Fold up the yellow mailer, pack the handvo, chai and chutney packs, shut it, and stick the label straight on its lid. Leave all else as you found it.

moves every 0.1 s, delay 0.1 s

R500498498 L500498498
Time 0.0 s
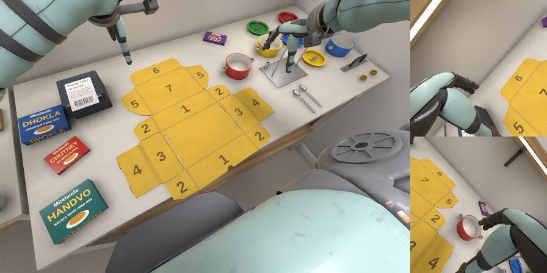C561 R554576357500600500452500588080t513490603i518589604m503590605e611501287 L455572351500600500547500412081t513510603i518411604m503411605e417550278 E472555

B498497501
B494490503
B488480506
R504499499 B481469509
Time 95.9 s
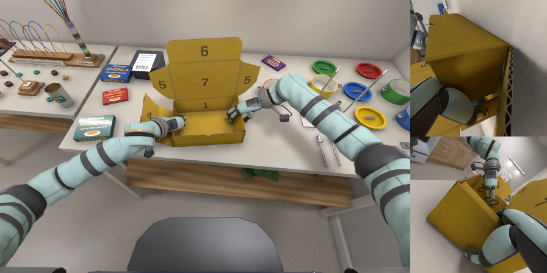C557 R530629351478598500402478498029t513520604i519562606m503563605e597587291 L474628352481561577403499476000t510468604i517459605m505457605e401599270 E500552

Ri499507499m501507499
R499499500500500498500
R496499499500500494500i499501500m500501500
R493498499501500489500i499499501m500499501 Li497520489m500513493
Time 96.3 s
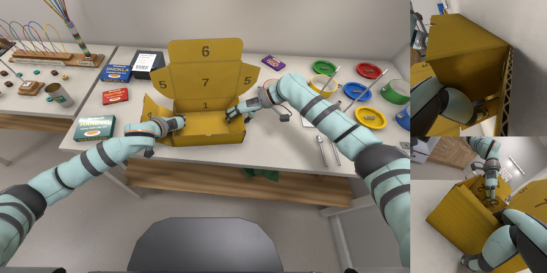C557 R530629352480598500402480498045t513513604i518571605m504571604e596586292 L474628352481561577403499476000t510468604i517459605m505457605e401599270 E500552

R493498499501499487500i500498501m500498501
R494499499500499487500i500497501m500497501 Li497519489m500512493
R495500499500500485500i500497500m499497500 Lt507469483i497518490m501509495
R496500499500500485500m499497500
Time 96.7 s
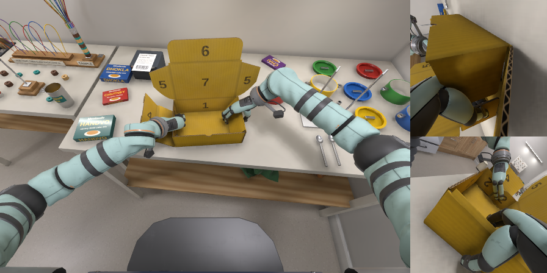C557 R528630351499600500400499497043t513513604i517569606m504570605e594581297 L474628352481561577403499476000t510468604i518459605m503457605e401599270 E500552

R498499499500500491500t500499501i501500500m499499500
Rt501510499i500494499m500496499 Lm502507496
Rt502521496i500487498m501494499 Lm502506497
R500499499t502527493i500483497m501491498
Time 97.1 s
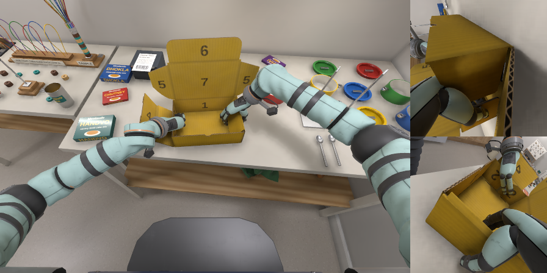C557 R528630351510599500401510497038t513516604i517567605m503568605e592579298 L474628352481561576403499476000t510468604i518459605m502457605e401599270 E500552

Rt501515496i500488498m500494499 Lm502507496
Rt499507499i500492499m500495500
Rt499501501i500497500
Rt499500500i500498500m500499500 Lm501509495
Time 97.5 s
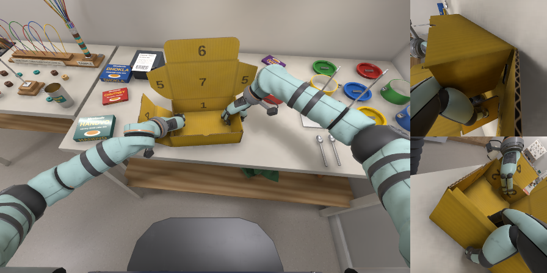C557 R528630351511599500401511498022t513526603i518559605m504561604e592579298 L474628352480561577403499476000t510468604i518459605m503457605e401599270 E500552

Rt500504499i500496499
Rt501515495i500489497m500496499
Rt502526489i499482494m500492497
Rt502527488i499482494m500491497
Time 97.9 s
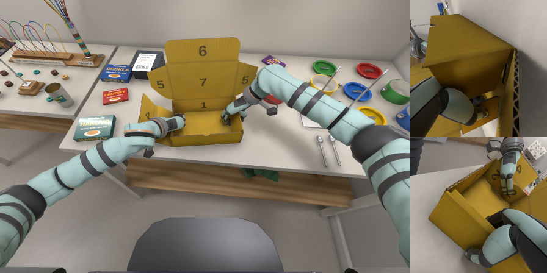C557 R528630351511599501401511498019t513526603i518557604m504559604e592579298 L474628352481561577403499476000t510468604i518459605m503457605e401599270 E500552

Rt503527487i499481493m500490497 Lt506470484i497519489m501507496
Rt503525489
Ri500482493m500491498
Rt504525488
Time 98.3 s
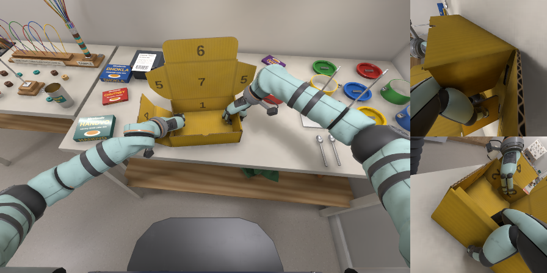C557 R528630351511599501401511498012t512530602i516554604m503555604e592579298 L474628352481561577403499476000t511468604i518459605m502458605e401599270 E500552

R499498499500500501500 Lt505470484m502506497
R501497499500500507500
R504496499500500513500
R506497499500500516500 Li497520489m501509495
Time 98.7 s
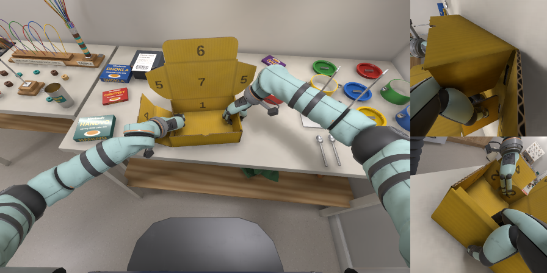C557 R528630351504600500400504497010t513531602i516553604m503555604e594581296 L474628352481561577403499476000t510468604i518458605m503457605e401599270 E500552

R506498500500501516500t503522489i501482493m501491496
R505498500500501514500
R504499499500500512500t503519491i500481492m501490495
R503499499500500507500
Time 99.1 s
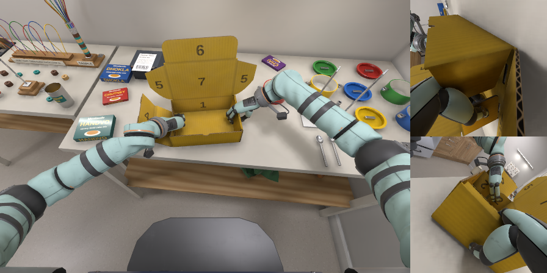C557 R530629352482598500402482498008t513534601i519554605m504556605e596586291 L474628352481561577403499476000t510468604i518458605m503457605e401599270 E500552

R501498499
hold
hold
hold
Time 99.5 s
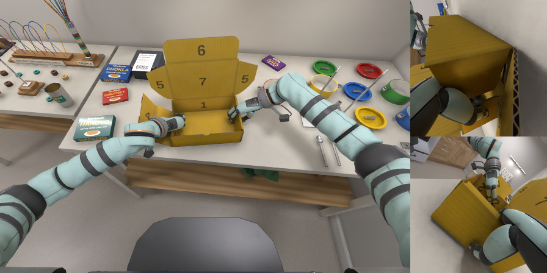C557 R530629352479598500402479498008t513534601i517554605m504555605e597587291 L474628352481561577403499476000t510468604i518458605m503457605e401599270 E500552

Rt502518492m500489495
R500497498
R500496498
hold
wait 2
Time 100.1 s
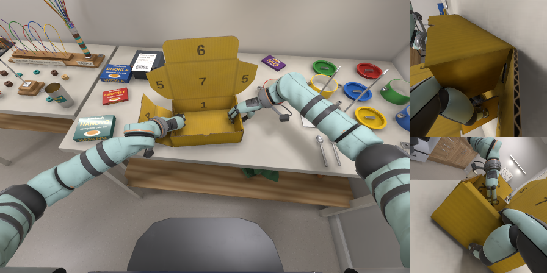C557 R530629351479598500402479498008t513534601i517554605m504555605e597587291 L474628352481561577403499476000t510468604i518458605m503457605e401599270 E500552

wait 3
Rt501509497i500490497m500494497
Rt500499500i500499500m500499500
Ri500501500m500501500
Rt500499500i500501500m500501500
Rt500499499i500501499m500501499
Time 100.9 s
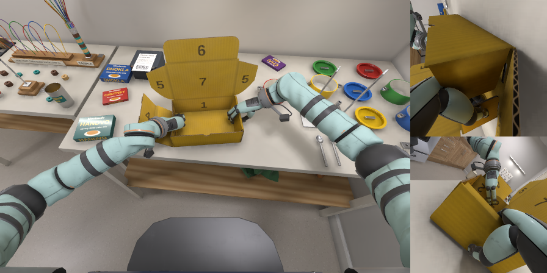C557 R530629351479598500402479498014t513531602i517557605m504558606e597587291 L474628352481561577403499476000t510468604i518459605m503457605e401599270 E500552

Rt500498500i500501499m500502499
Rt500487502i500508500m500508500 Lt504471484m501508495
Rt500483503i500510500m499509500
Rt500486502i500510500m499508499
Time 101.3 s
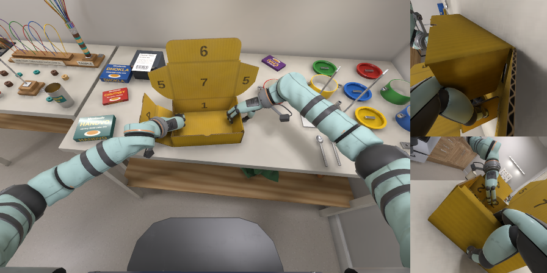C557 R530629351478598500402478498031t513521603i518564605m504565605e597587291 L474628352481561577403499476000t510468604i518459605m502457605e401599270 E500552

Rt500493501m499505499 Lt505471485m502507497
Ri500501500
Ri500498500
R499499499500500497500t500499500i500497500m500499500 Lm502508495
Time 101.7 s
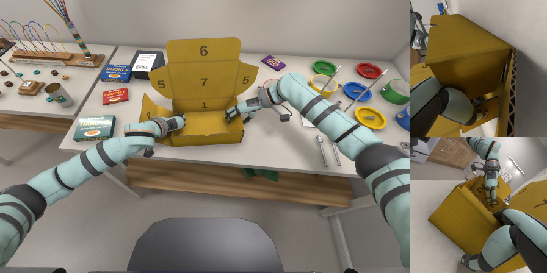C557 R530629351478598500402478498043t513514604i518570605m503571604e597587291 L474628352481561577403499476000t510468604i518459605m502457605e401599270 E500552

R496498499500500492500i500497500m500498500
R494498499500500489500i500497501m500497501 Lm501509495
R493499499500500488500i500497501m500496501 Lm501510494
R494499499500500486500
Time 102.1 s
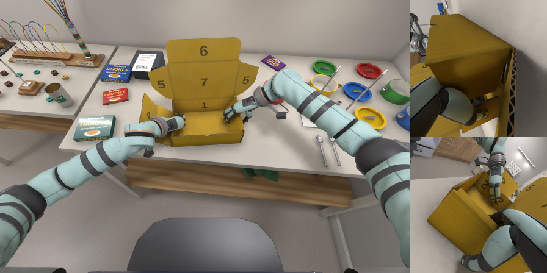C557 R529629351492600500400492498041t513513604i518567606m503568605e595583294 L474628352481561577403499476000t509468604i518459605m501457605e401599270 E500552

R495500499500499483500i500498500 Lm502506497
R497500499500500486500m500498500
hold
Lm502507496
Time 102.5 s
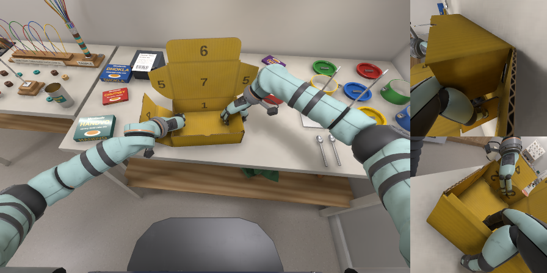C557 R528629351511599500401511498039t512513604i518565606m503566605e593579299 L474628352481561577403499476000t509468604i518459605m502457605e402599270 E500552

Ri500501500
Lm502508495
Lm501510494
hold
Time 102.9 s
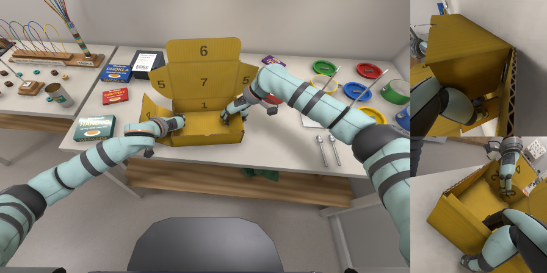C557 R528629351510599500401510498040t512513604i518566606m503566605e593579299 L474628352481561577403499476000t510468604i518459605m504457605e401599270 E500552

R501500500i500499500 Lm500512493
hold
R501499499
hold
Rm500498499 Lm500510494
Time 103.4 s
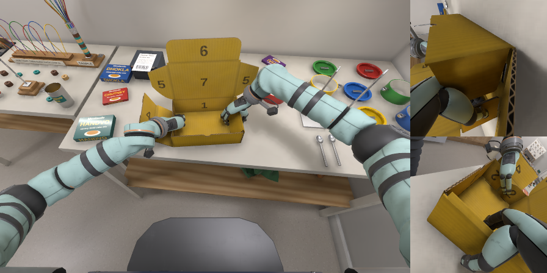C557 R528629351510599500401510498040t512513604i518566606m503566605e593579298 L474628352481561577403499476000t510468604i518459605m504458604e401599270 E500552

Rt500502501i500496500m500499500
Rt500505501i500494500 Lm500512492
Ri500497499 Lm498515490
Rt500505500i500500499 Lm499514491
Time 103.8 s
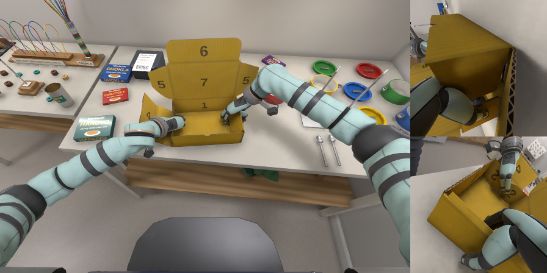C557 R528629351510599500401510498034t513517605i518563606m503565605e593579298 L474628352481561577403499476000t510468604i518459605m504458604e401599270 E500552

Rt500506500 Lm500510494
Rt500506500 Lt505470484m501509495
Rt500506500
Rt500501499
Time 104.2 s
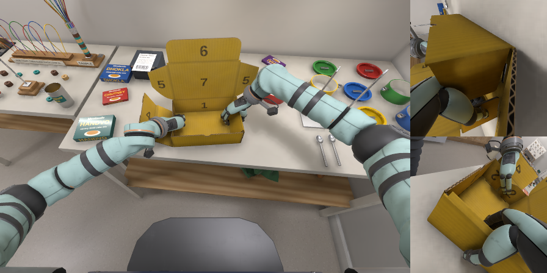C557 R528629351510599500401510498029t513523605i518564605m503565605e593579298 L474628352481561577403499476000t510468604i518459605m504458604e401599270 E500552

Rt501507498i500495500m500496499
Rt501508497i500494499
Rt501509498i500493499m500495499
Rt501510497
R500498499500500501500t501510497i500495499
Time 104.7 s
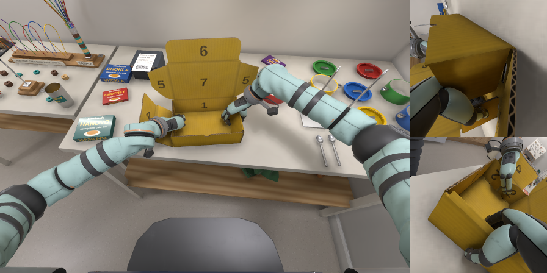C557 R528630351510599500401510498023t513525604i518560605m503561605e593579298 L474628352481561577403499476000t510468604i518459605m504458604e401599270 E500552

R502497499500500506500t501511497i500495500m500497500
R504496499500500513500t500511497i500495499
R505497500500500516500t500511497i500494499m500497499
R506499500501500516500t501512497i500492498m500496499
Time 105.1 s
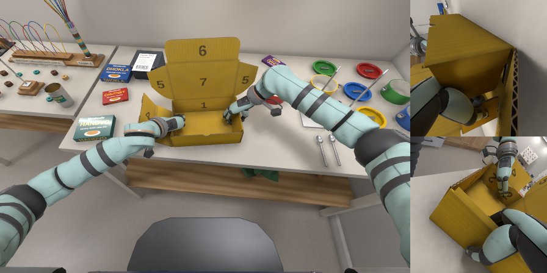C557 R529629351498600500400498498017t513529603i518558605m503560605e596583295 L474628352481561577403499476000t510468604i518459605m504458604e401599270 E500552

R505499499500500514500t501511497i499491498m500495499
R504499499500500511500t501511496i499489497m500494498
R502499500500500507500t501511496i499488497m500493498
Rt501511496i500487496m500492497
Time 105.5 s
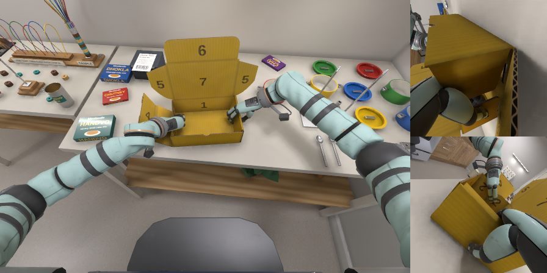C557 R531629351479598500402479498011t513534602i517557605m503558605e597587291 L474628352481561577403499476000t510468604i518459605m504458604e401599270 E500552

Rt501512496
R500497499t501514495i500487496
Rt501515494i499486495m501492497
hold
